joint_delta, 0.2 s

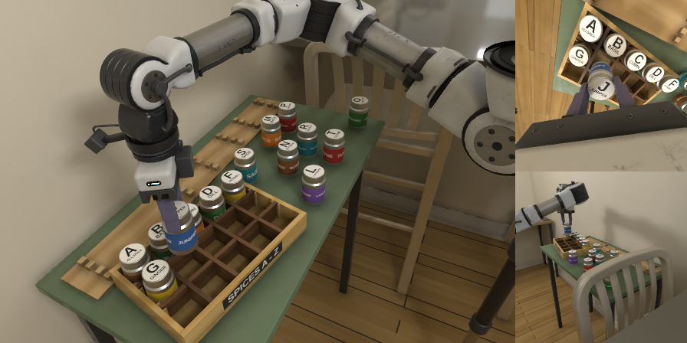R joints 16 109 -87 99 -71 90 47, 653 290 170, 0 0 -100, 59 -81 0, 43. Torso joints 586. Base. Camera 297 578 585, 44 -65 -62, -86 -51 -7

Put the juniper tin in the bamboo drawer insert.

R500498498501498498501491 B500500500
